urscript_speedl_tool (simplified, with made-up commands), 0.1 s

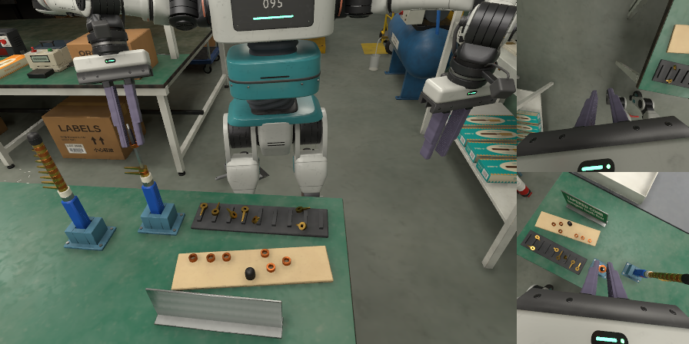R -276 339 559, 8 92 -39, -98 0 -20, 18. L 351 413 574, -3 99 10, -98 0 -22, 26. Base. Camera 590, -4 62 79, 100 6 0

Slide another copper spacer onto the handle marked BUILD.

right: speedl(in_tool([-0.058, 0.001, 0.134, 0.00, 0.00, 0.00]), a=5)
right: rq_move(221)
left: speedl(in_tool([0.000, 0.000, 0.000, 0.00, 0.00, 0.00]), a=5)
left: rq_move(203)
set_base([0.000, 0.000, 0.00])
